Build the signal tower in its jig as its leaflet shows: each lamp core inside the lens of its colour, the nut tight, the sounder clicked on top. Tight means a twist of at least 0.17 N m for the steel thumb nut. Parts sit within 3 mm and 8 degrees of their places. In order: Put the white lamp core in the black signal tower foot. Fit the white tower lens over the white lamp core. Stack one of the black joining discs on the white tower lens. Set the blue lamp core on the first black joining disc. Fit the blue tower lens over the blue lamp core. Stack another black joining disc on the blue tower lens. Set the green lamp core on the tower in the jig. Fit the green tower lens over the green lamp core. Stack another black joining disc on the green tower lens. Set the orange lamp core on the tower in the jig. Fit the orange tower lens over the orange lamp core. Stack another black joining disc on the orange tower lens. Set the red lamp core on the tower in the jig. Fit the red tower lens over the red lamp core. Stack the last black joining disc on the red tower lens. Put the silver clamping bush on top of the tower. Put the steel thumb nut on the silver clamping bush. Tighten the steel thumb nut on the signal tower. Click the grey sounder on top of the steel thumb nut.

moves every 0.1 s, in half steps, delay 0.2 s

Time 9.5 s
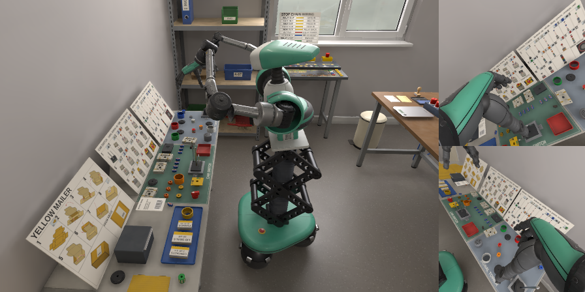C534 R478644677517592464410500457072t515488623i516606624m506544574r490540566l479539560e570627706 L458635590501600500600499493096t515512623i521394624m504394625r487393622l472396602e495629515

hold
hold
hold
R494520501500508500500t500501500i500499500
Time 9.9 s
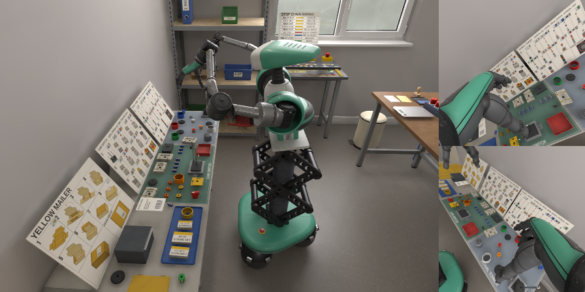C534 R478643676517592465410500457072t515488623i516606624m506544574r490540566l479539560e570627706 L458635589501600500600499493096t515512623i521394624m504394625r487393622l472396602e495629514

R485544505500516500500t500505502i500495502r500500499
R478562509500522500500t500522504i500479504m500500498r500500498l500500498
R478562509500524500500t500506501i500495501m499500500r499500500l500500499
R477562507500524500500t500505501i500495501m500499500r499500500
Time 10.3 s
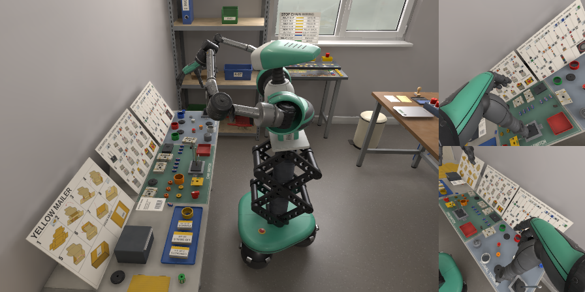C534 R477647676515592464408500462069t515489623i516604624m506544574r490540566l479539560e571630707 L458635589501600500600499493096t515512623i521394624m504394625r487393622l472396602e495629514

R478562505500524500500t500494498i500506498m500500501r500500501l500500501
R478562505500522500500t500502500i500497500
R477562507500522500500t500516501i500483501m500500497r500501498l501500498
R478562509502524499500t500502499i500499499m500500501r500501500l501500500
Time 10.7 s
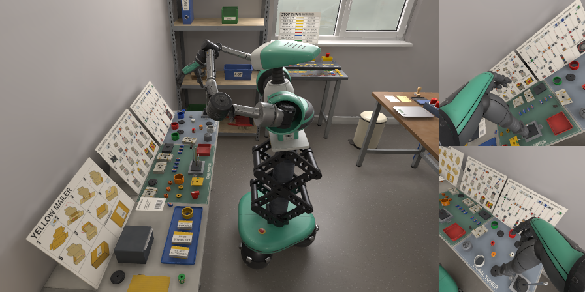C534 R473658678510592462403500475055t515499625i515595626m506543574r489540566l478539559e570645708 L458635589501600500600499493096t515512623i521394624m504394625r487393622l472396602e495629514

R479562506503524501500t500503500i500497500m500499500
R479560506503524501500t501515499i501485499m500500499r500500499l500500499
R479560506501522502500t500500499i500499499m500500501r500499501l500500501
R479562508500524500500t500498499
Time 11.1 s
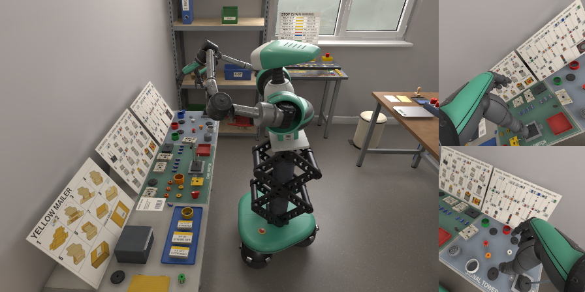C534 R468671680504592460400500491045t515506625i515587626m506543573r490541565l479539559e569658707 L458635589501600500600499493096t515512623i521394624m504394625r487393622l472396602e495629514

R479562508500524500500t499497499i499505499m500500501r500500501l500500501
R479560506500524500500t500501500i500499500
R477560507501522502500t500502500i500497500
R477562507503524501500t500503500i500497500
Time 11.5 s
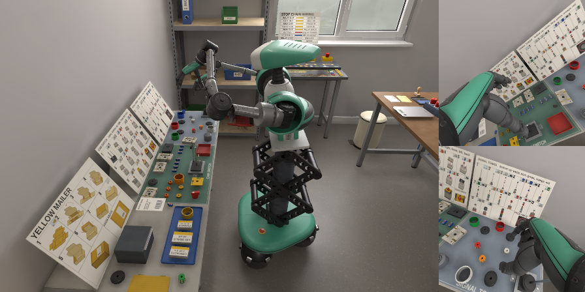C534 R463685681496592460400500510042t515507625i515586625m506543574r490540566l479539560e570663706 L458635589501600500600499493096t515512623i521394624m504394625r487393622l472396602e495629514

R477562507503524501500t500511499i500489499m500500499r500500498l500500499
R479560506500524500500t500504500i500497500m500500501r500500501l501500500e495506498
R479560506500524500500t501511499i501488499m500500499r500500499l501500499e491514496
R479560506501524502500t500499500i500501500m500500501r500500501l500500501
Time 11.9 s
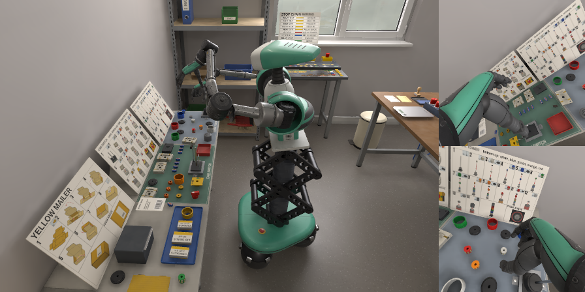C534 R458697683490592462403500525034t515513624i515580625m506543574r490540566l478539559e570666705 L458635589501600500600499493096t515512623i521394624m504394625r487393622l472396602e495629514

R478562505501522502500t500507499i500492499m500500499r500500499l500500499
R478562505500522500500t501518496i502482496m500500497r500500498l500500498
R479560506502522499500t500499500i500501500m500500501r500500501l500500501
R482564505502520499500t500505500i500497500m500501500r500501500l501500500
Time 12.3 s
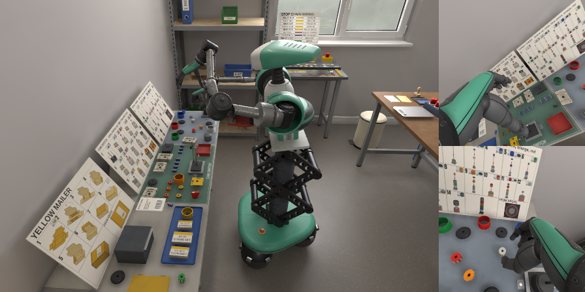C534 R453709684484592464409500540025t515519624i516574625m506543574r490540566l479539559e568670704 L458635589501600500600499493096t515512623i521394624m504394625r487393622l472396602e495629514

R487562502501516502500t499491502i498511502m500500502r500500502l500500502
R494542501501508502500i499505501m500500501
hold
hold
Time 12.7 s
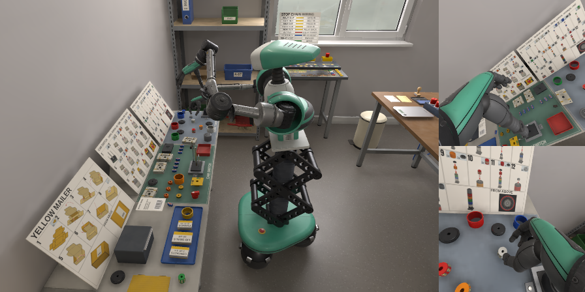C534 R449720685480592466414500551016t516525623i516568624m506544573r490540565l479539559e565679700 L458635589501600500600499493096t515512623i521394624m504394625r487393622l472396602e495629514

hold
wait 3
R498500496
hold
hold
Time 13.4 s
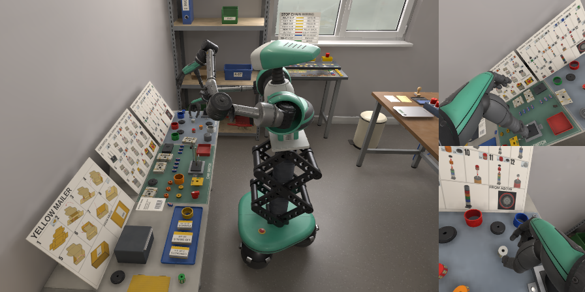C534 R449724686478592467415499553023t515521624i515573625m506543574r490540566l478539560e565680699 L458635589501600500600499493096t515512623i521394624m504394625r487393622l472396602e495629514

hold
R498518492
R496534484t500503500i500498500
R497544486t500508500i500492500
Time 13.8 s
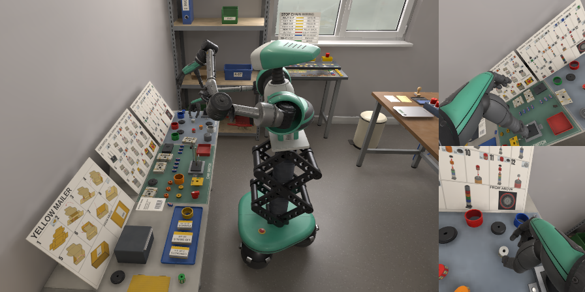C534 R448724685478592467415499553023t515521624i515573625m506543574r490540566l478539560e565681699 L458635589501600500600499493096t515512623i521394624m504394625r487393622l472396602e495629514

R497536495t500512500i500489500
R501524497t500501500i500498500
Rt500505499i500495499m500500498r500500498l501500498
Rt500501499i500497499m500501500r500500499l501500500
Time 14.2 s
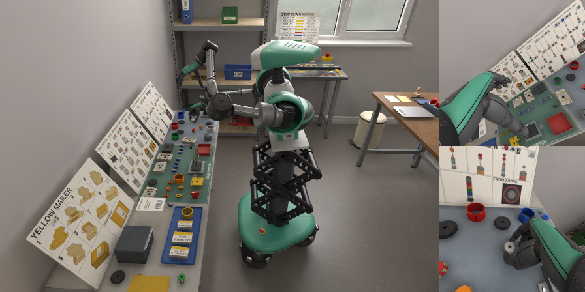C534 R448732683479592467415499553011t515529624i515565626m506543574r490540566l478539560e564684696 L458635589501600500600499493096t515512623i521394624m504394625r487393622l472396602e495629514

Rt501506499i501493499m500500498r500500498l500500498
Rm500500497r500500497l500500497
R500492500
R500480500i500495499m500500497r500500497
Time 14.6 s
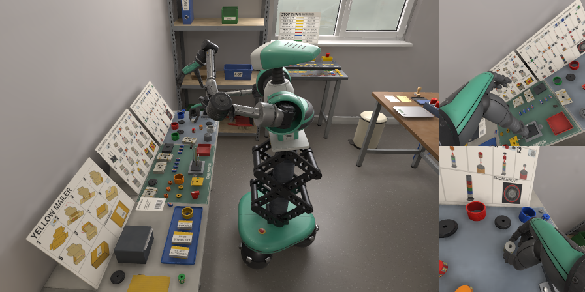C534 R448733683478592467415499553010t515529624i516564625m506544573r490540565l479539558e564685696 L458635589501600500600499493096t515512623i521394624m504394625r487393622l472396602e495629514

R500458500t500505499m500500497r500501497l501501498
R500432500m500500497
R501406502m500500497l500501498
R501384502
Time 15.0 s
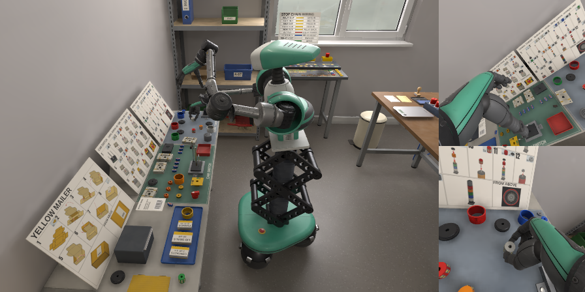C534 R448727683478592467415499553010t515529624i515564625m506544569r490540561l479540555e564684697 L458635589501600500600499493096t515512623i521394624m504394625r487393622l472396602e495629514

R505372506
R513370513r499501499
R524374526e512432528
R532378537e520430526
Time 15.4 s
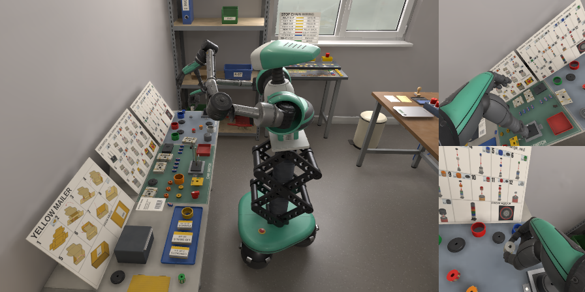C534 R449704684478592467415499553010t515529624i515564625m507544566r490541560l479540554e563676701 L458635589501600500600499493096t515512623i521394624m504394625r487393622l472396602e495629514

R542384548e528442520
R550394555e529478508
R558406562
R566420572
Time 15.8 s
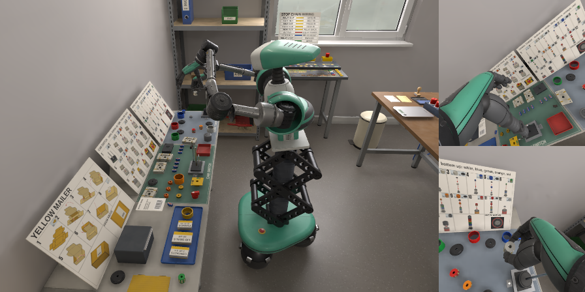C534 R456681691478592468415499553010t515529624i515564625m507544566r490542559l478540554e567663706 L458635589501600500600499493096t515512623i521394624m504394625r487393622l472396602e495629514

R566444572
R557472565
R541492546
R520502526499500498500
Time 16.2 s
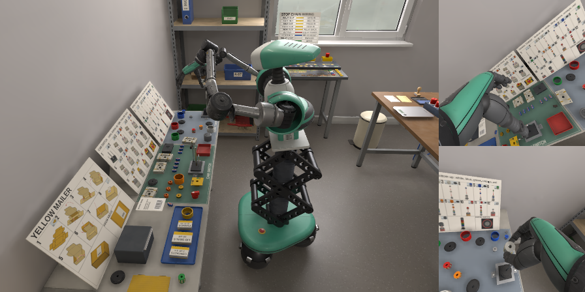C534 R468666705478592468415498553010t515529624i515564625m507544566r490542559l478540554e571667705 L458635589501600500600499493096t515512623i521394624m504394625r487393622l472396602e495629514

hold
R500502500
hold
R500502500
